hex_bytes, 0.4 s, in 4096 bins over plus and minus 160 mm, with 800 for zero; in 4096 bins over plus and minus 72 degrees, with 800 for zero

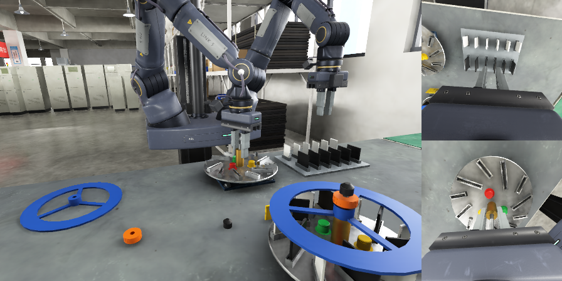R 79 221 633, -1 100 0, -66 0 75, 23. L 356 124 725, 0 100 0, 96 0 28, 19. Base. Camera 296, -1 28 96, 100 3 0

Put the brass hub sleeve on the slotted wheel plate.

7FF800804800800800AE6800800800800800800D43800800800
